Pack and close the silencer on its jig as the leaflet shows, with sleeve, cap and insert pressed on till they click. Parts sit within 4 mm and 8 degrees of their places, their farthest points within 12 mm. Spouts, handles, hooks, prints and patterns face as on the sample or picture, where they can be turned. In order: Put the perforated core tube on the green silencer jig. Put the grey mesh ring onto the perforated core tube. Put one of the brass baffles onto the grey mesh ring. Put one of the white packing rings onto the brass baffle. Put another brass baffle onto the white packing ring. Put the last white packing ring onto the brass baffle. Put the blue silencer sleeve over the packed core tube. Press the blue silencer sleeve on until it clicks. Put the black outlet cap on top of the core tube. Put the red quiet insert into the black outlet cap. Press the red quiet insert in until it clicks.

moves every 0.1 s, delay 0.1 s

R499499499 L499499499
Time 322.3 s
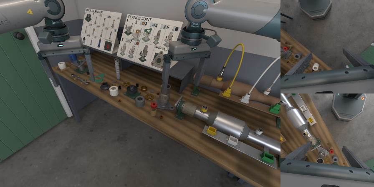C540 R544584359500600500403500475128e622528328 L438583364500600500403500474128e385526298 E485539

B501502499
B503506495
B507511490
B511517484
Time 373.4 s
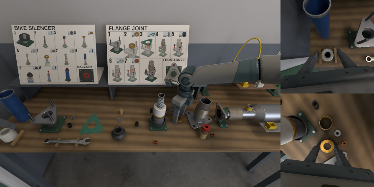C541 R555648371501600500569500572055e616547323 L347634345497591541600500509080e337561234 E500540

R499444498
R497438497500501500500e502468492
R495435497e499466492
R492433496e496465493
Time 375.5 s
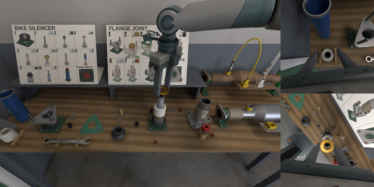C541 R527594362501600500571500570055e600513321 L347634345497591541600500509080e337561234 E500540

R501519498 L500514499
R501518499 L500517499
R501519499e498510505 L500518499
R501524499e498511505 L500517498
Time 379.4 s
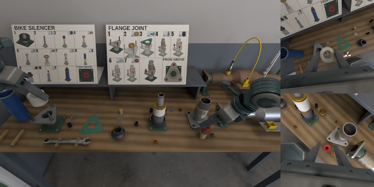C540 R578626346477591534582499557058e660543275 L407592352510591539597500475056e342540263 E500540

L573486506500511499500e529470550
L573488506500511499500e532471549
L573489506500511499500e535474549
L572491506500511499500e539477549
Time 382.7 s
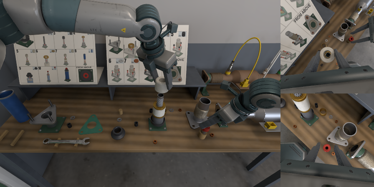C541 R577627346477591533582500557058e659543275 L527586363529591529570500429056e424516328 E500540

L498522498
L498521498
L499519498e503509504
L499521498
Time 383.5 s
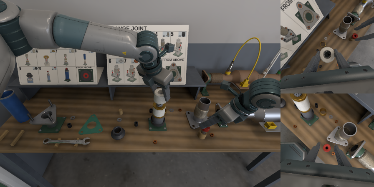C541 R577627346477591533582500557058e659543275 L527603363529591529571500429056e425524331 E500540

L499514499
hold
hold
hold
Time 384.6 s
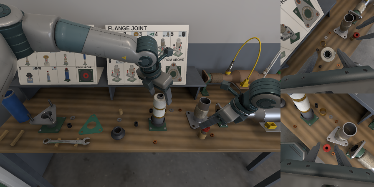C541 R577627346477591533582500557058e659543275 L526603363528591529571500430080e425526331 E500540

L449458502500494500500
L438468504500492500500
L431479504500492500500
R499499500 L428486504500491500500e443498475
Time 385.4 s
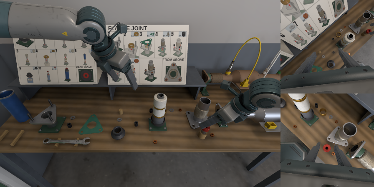C541 R577627346477591533582500557058e659543275 L485587366523591534583500444092e392517316 E500540

L426503504500490500500e452513468
L426503504500489500500e454514467
L426505503500489500500e457514465
L427505504500489500500
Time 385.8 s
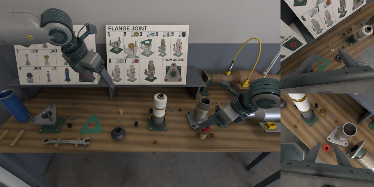C541 R577627346477591533582500557058e659543275 L461588368519591537589500455092e375521305 E500540

L427507504500488500500
L427507504500488501500
L426508504500488501500
L427508504499489501500e472517467
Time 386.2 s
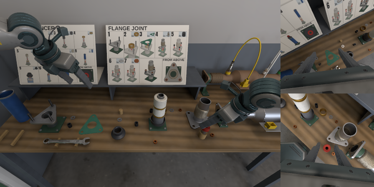C541 R577627346477591533582500557058e660543275 L436591370514591539594500467092e361527293 E500540

L427509504500489500500e475516467
L427509504500489501500
L427509503500489501500
L427509503500489501500
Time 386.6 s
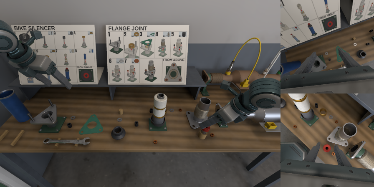C541 R577627346477591533582500557058e660543276 L411594372509591540598500479092e351534281 E500540

L428509503500489500500
L428509504500490500500e487513476
L428509503500490501500
L428508504500491501500
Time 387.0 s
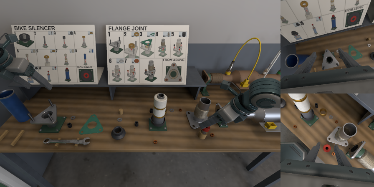C541 R577627346477591533582500557058e660543276 L384598374504591540600499493092e345541269 E500540

L428508503501491501500
L428508503501491500500
L430506503501492501500
L434505503500493501500e498504495
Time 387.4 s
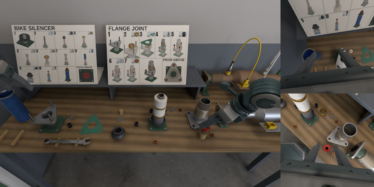C541 R577627346477591533582500557058e660543276 L362601375500591541600499502092e343544265 E500540

L444504503500494501500
L457502502
L475500501
hold
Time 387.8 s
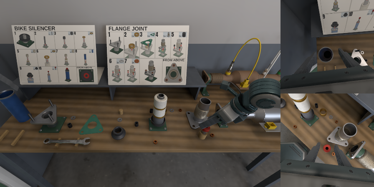C541 R577627346477591533582500557058e660543276 L344603376498591540600499508092e342546264 E500540

L497498499
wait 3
L501499499
L502499499
L503499499
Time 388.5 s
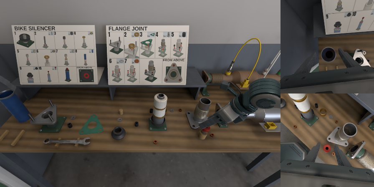C541 R577627346477591533582500557058e660543276 L342602376497591541600500508092e342546264 E500540

hold
hold
hold
L501509500
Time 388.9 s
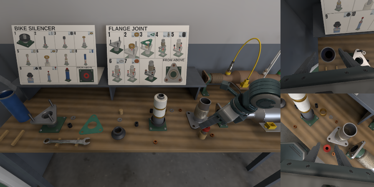C541 R577627346477591533582500557058e660543276 L343603376497591541600500508092e342546264 E500540

L502520500
L502531500
L501534499
L500529499
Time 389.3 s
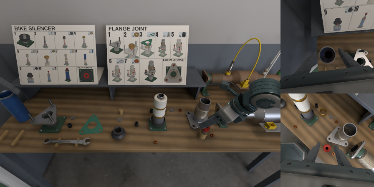C541 R577627346477591533582500557058e660543276 L343610377497591540600500508092e342547264 E500540

L500521499
L501511499
hold
hold
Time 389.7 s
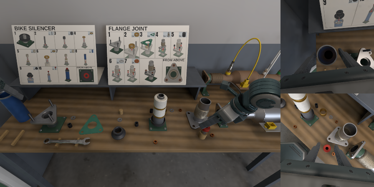C541 R577627346477591533582500557058e660543276 L343617376497591541600500508092e342550264 E500540

L501498499500499500460
L500498499500499500460
L501498499500500500460
L501499499500500500490
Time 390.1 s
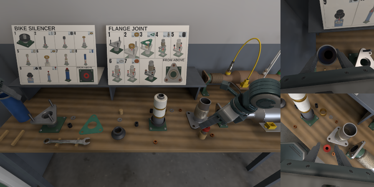C541 R577627346477591533582500557058e660543276 L343617376497591540600500509069e342550264 E500540

L501499499500500500490
L501499499500500500490
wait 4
L501484499500501500500e501494501
L504469499500502500500e502488501
L512450499500503500500
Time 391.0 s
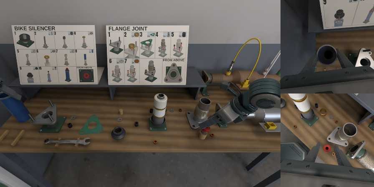C541 R577627346477591533582500557058e660543276 L343617376497591540600500508069e342550264 E500540

L523441498501504500500
L536440497501506500500
L546444496500507500500
L554452495500508500500
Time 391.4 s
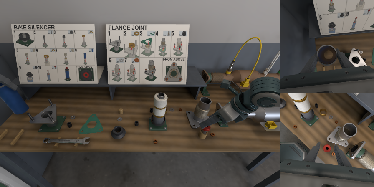C541 R577626346477591533582500557058e660543275 L349598376499591541600500504069e342543264 E500540

L559457495500508500500
L563462495500509500500e508481514
L565465495500509500500e509480515
L567469495500509500500e511478518
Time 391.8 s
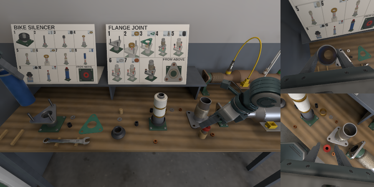C541 R577626346477591533582500557058e660543275 L368584375502591541600500495069e344538267 E500540

L568472495500509500500e513479520
L569475494500510500500e515480523
L570476494500510500500e516479523
L570478494500511499500e518480525
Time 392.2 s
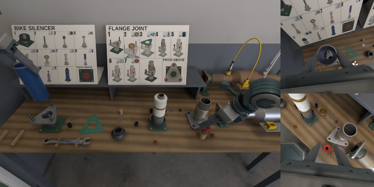C541 R577627346477591533582500557058e660543276 L394574373507591540598501482069e349530274 E500540

L571480494500511499500e520479526
L571482494500511499500e523478527
L571483494500511500500e525477528
L571483494500511500500e528477530
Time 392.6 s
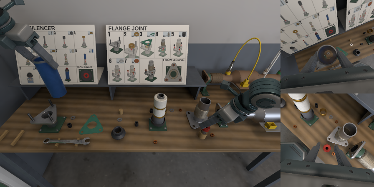C541 R577627346477591533582500557058e660543275 L418568371512591539595500470069e356522283 E500540

L571484494500511500500e530478531
L571486494500510500500e533479531
L571487494501510500500e535480531
L571487494501510499500e538480530
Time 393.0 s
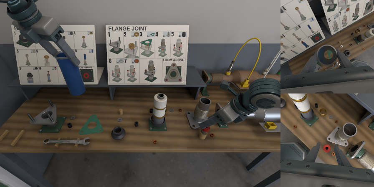C541 R577627346477591533582500557058e660543276 L439564370516592537592500460069e364517291 E500540

L572488493500511499500e540481530
L571488493500510499500e543482530
L571489493500510500500e546483530
L571490494501510500500e548484529
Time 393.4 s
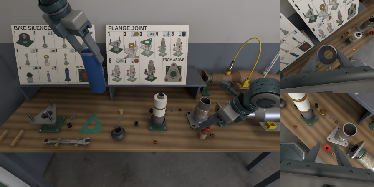C541 R577627346477591533582500557058e659543275 L466559368521592534586500448069e381508303 E500540

L571491494501510500500e550485528
L572492494500509499500e552487526
L571493493500508499500
L571494493500508499500
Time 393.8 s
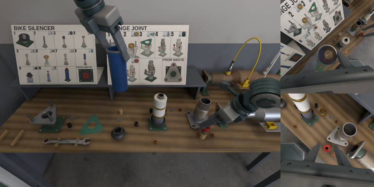C541 R577627346477591533582500557058e659543275 L487557367524592532580500440069e394504309 E500540

L570494493501508500500
L569495494501507500500
L566496494501506499500
L555498495500505499500e548497512
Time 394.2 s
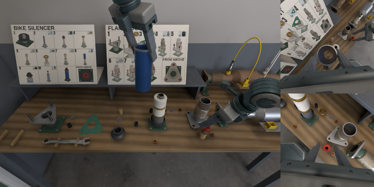C541 R577627346477591533582500557058e659543275 L511556365527592530574500433069e413501317 E500540

L541500496500504499500
L523500497
hold
hold
